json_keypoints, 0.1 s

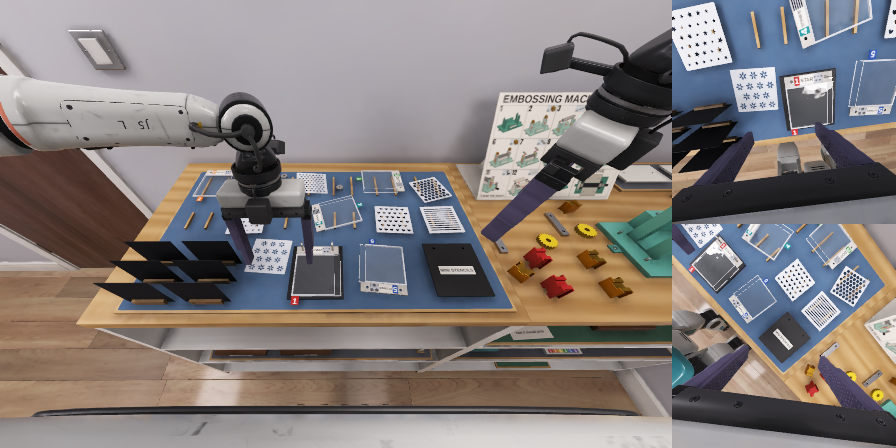R 403 -295 1083, 7 5 -100, 64 -76 0, 128. L 389 115 962, -17 -1 -98, 1 -100 0, 112. Base. Head 0 50. Camera 147 0 1355, 64 0 -77, 0 -100 0
{"right": {"points": [395.7, -301.3, 1202.1, 355.8, -238.3, 1082.4, 451.2, -351.4, 1082.6]}, "left": {"points": [409.8, 116.1, 1080.7, 389.5, 49.4, 962.8, 388.4, 181.3, 962.2]}, "base": [0.0, 0.0, 0.000], "head": [-0.001, 0.874]}

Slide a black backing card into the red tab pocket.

{"right": {"points": [395.5, -301.3, 1202.2, 355.7, -238.4, 1082.5, 451.1, -351.5, 1082.8]}, "left": {"points": [390.2, 158.8, 1099.3, 374.6, 93.2, 980.1, 373.4, 225.2, 980.7]}, "head": [0.002, 0.873]}
